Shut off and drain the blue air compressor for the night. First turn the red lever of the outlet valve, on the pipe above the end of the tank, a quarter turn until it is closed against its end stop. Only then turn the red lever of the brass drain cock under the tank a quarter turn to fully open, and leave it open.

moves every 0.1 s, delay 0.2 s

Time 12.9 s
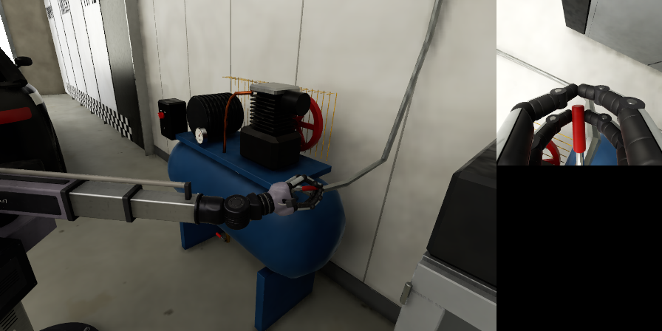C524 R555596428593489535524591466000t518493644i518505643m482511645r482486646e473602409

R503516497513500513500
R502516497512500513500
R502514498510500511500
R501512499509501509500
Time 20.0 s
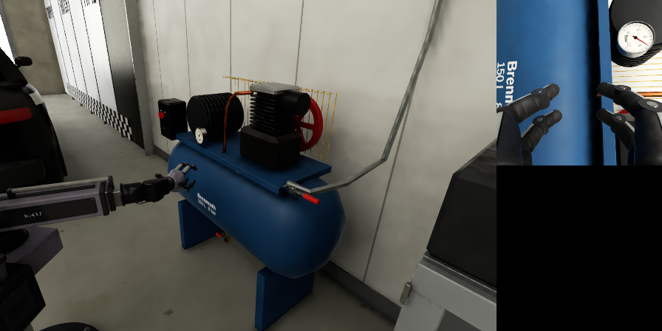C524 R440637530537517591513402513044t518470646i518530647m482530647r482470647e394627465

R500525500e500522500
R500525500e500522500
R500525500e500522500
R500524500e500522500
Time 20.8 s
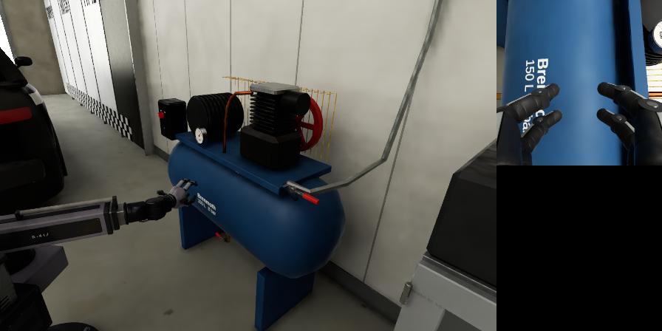C524 R440657530537517591513402513044t518470646i518530647m482530647r482470647e394647465

R500525500e500522500
R500526500e500522500
R500525500e500522500
R500524500e500522500
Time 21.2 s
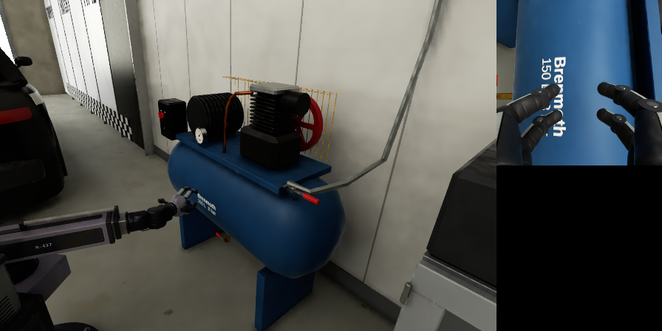C524 R440667530537516591513402512044t518470646i518530647m482530647r482470647e394657465

R500520500e500522500
R500515500e500519500
R500510500e500511500
hold
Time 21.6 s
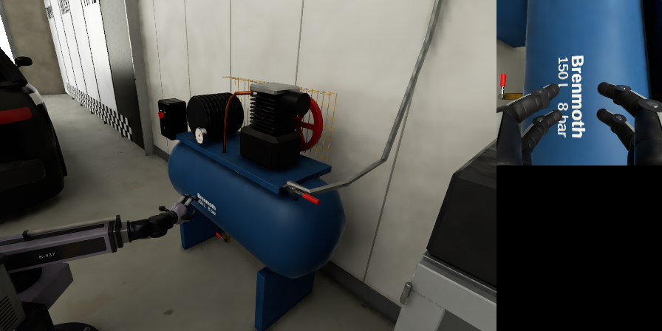C524 R440677530537515591512401511044t518470646i518530647m482530647r482470647e394669465

hold
hold
hold
R500501500
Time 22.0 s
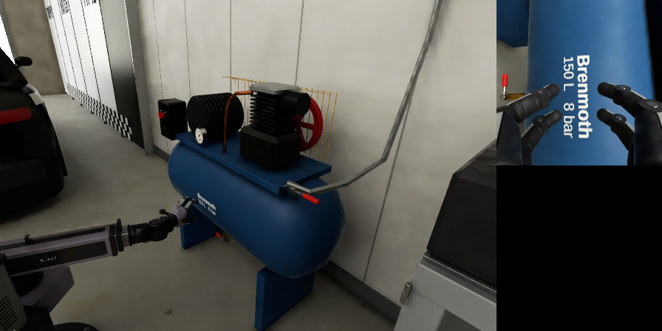C524 R440679530537515592512401511044t518470646i518530647m482530647r482470647e394670465

R500503500e500503500
R500508500e500508500
R500512500e500513500
R500516500e500516500
R500520500e500519500
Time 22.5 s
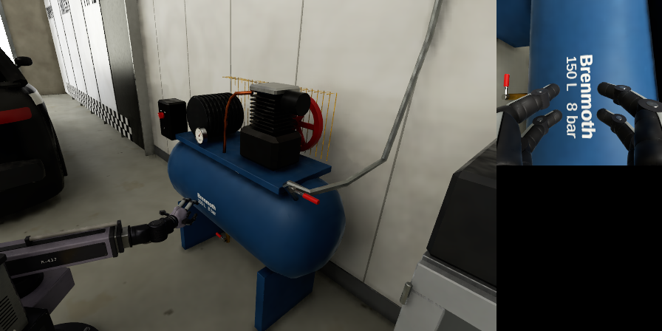C524 R440681530537515592512401511044t518470646i518530647m482530647r482470647e394671465

R500524500e500521500
R500529500e501523500
R500529500e501523500
R500526500e500522500
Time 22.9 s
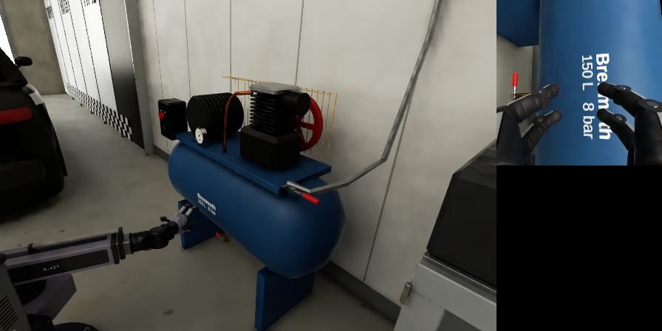C524 R440690530537516591513401512044t518470646i518530647m482530647r482470647e394679465

R500524500e500522500
R500524500e500522500
R500526500e500522500
R500526500e500522500
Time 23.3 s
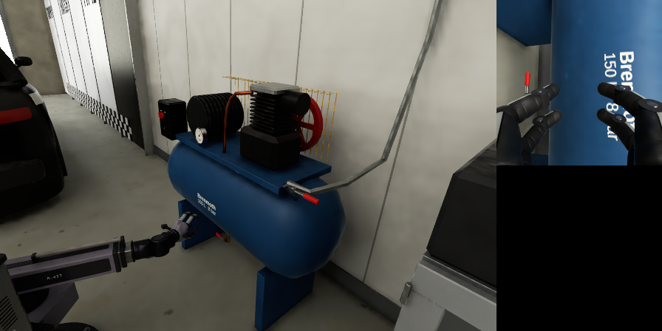C524 R440701530537516591513402512044t518470646i518530647m482530647r482470647e394689465

R500525500e500522500
R500525500e500522500
R500525500e500522500
R500525500e500522500
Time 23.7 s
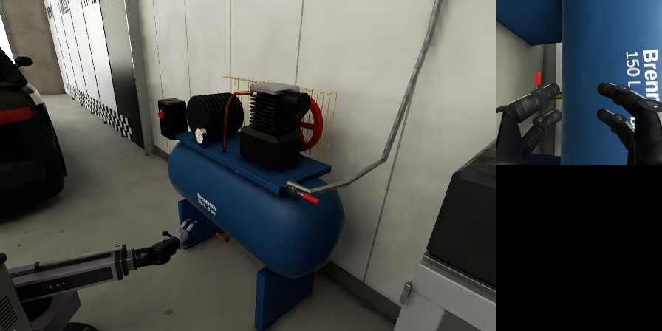C524 R440711530537517591513402513044t518470646i518530647m482530647r482470647e394699465

R500524500e500522500
R500524500e500522500
R500525500e500522500
R500525500e500522500
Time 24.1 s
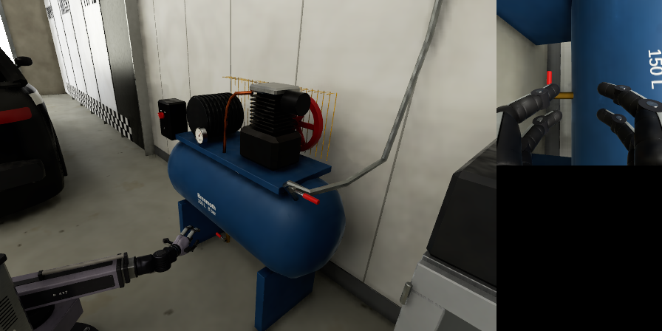C524 R440721530537517591513402512044t518470646i518530647m482530647r482470647e394709465

R500524500e500522500
R500526500e500522500
R500525500e500522500
R500524500e500522500
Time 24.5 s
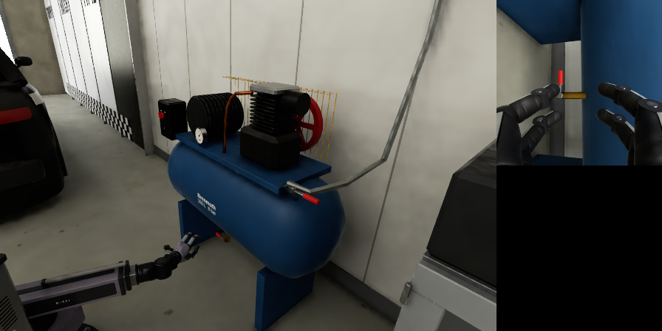C524 R440731530537516591513402512044t518470646i518530647m482530647r482470647e394719465

R500524500e500522500
R500523500e500522500
R500520500e500522499
R500515500e500517499
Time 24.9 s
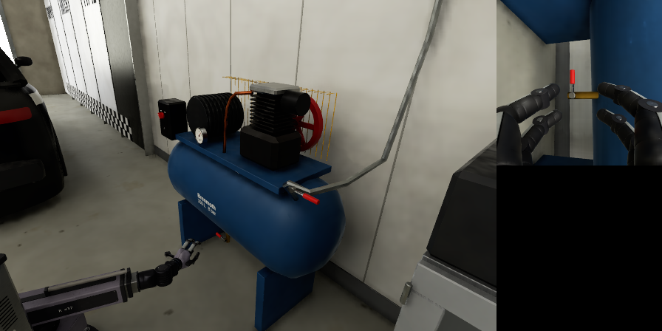C524 R440741530537516591513402512044t518470646i518530647m482530647r482470647e394729465

R500509500e500510500
R500503500e500503500
hold
hold
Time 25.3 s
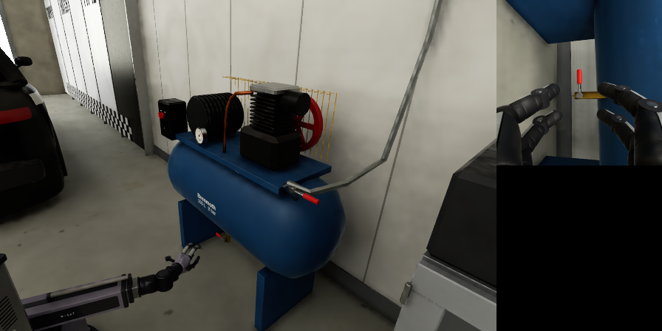C524 R440746530537515592512401511044t518470646i518530647m482530647r482470647e394737465

R503501510
R507502521499501501500
R513503534
R517504542499501502500
R520505546498501502500
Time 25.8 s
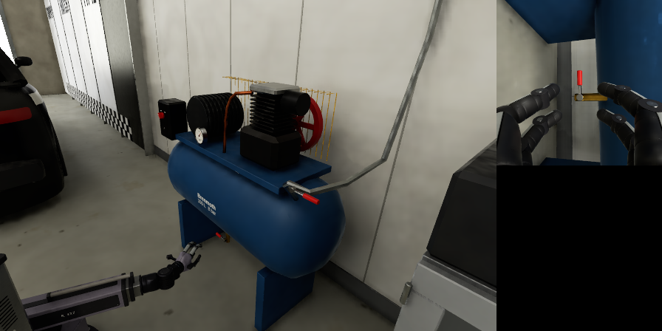C524 R441746535538516591513402511044t518470646i518530647m482530647r482470647e395737469

R522505544498501502500
R525506543498501502500
R527507540498501503500
R527507534498501503500
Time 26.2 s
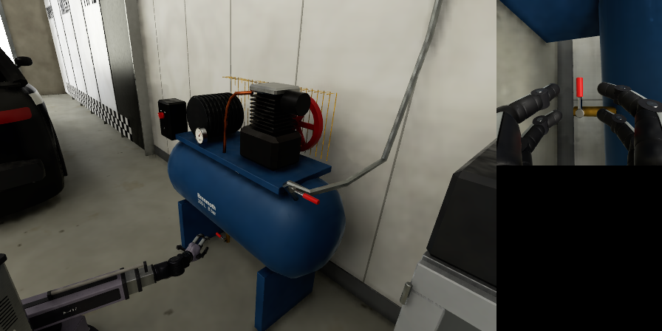C524 R450748554539519590516402514044t518470646i518530647m482530647r482470647e404737486

R524506527498500502500
R518504518498500502500
R512503511
R506501505
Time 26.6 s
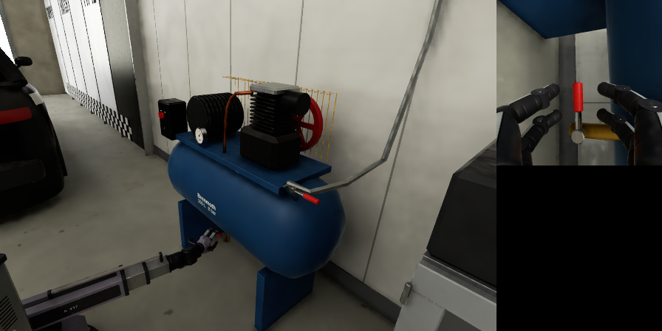C524 R461751569539523589520403517044t518470646i518530647m482530647r482470647e416737501

R502500502
hold
hold
R502502502499500501500t500503500i500497500m500497500r500503500
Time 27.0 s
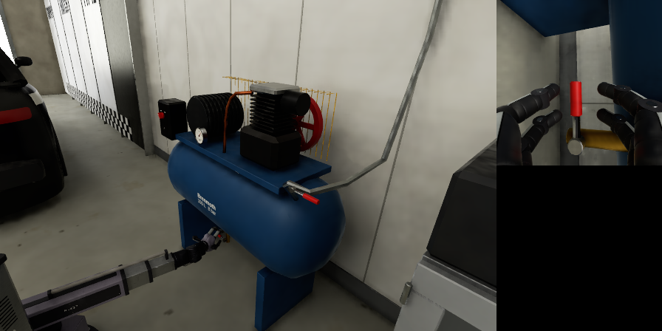C524 R464752572539525589521404518044t518470646i518530647m482530647r482470647e419737504

R505504504499499502500t500508500i500492500m500491500r500508500
R506504504499499502500t500512500i500488500m500487500r500512500
R505503504499499502500t500512500i500488500m500487500r500512500
R504503503t500512500i500488500m500488500r500512500
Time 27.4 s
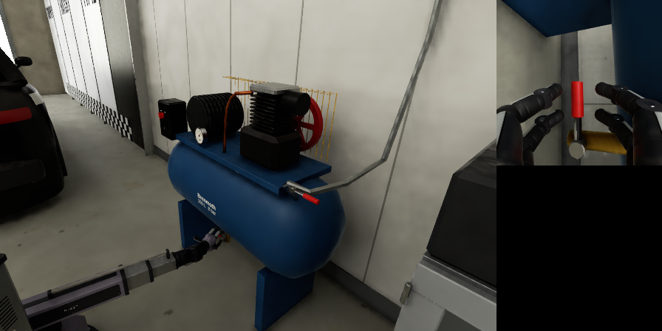C524 R466753573538526589522404519034t518475647i518525647m482525647r482474647e421737505

Rt500502499i500496499m500495498r500504499
R501501501499500500500t500505498i500491497m500491496r500509497
R501501501t500509496i500488494m500487494r500512494
R501501500499500499500t500510496i500485494m500487494r500514494
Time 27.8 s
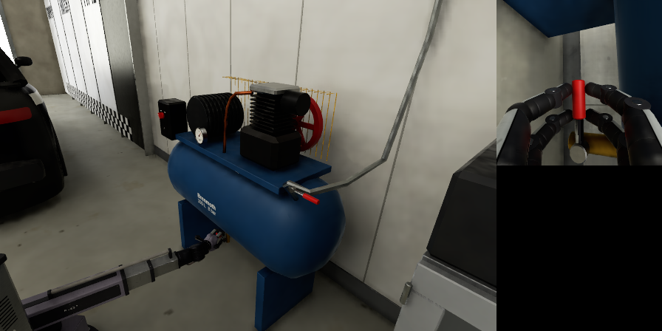C524 R467754574537528589524405520014t518485646i518515646m482513646r482485646e423737506

R500502500497500496500t500510496i500485494m500490496
R500504500494500492500
R500506499492499489500t500508497i500487495m500494498r500505498
R500507499491499488500t500506498i500490496m500497499r500502499
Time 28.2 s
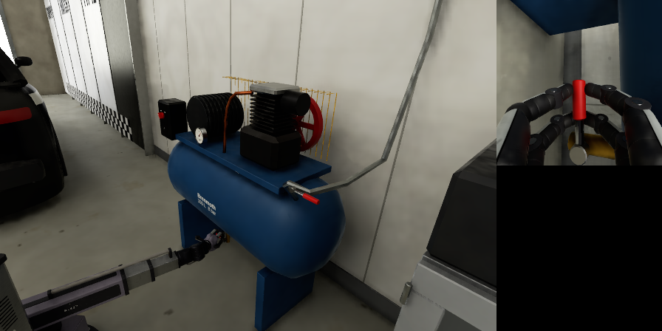C524 R467755574538529588519405523010t519487645i518513645m482506643r482493643e423737507

R501507499489500486500i500489496m500496499r500503499
R501507498489501486500t500507498i500488496m500495498r500504499
R501507498488501486500
R501507498488501486500i500487495
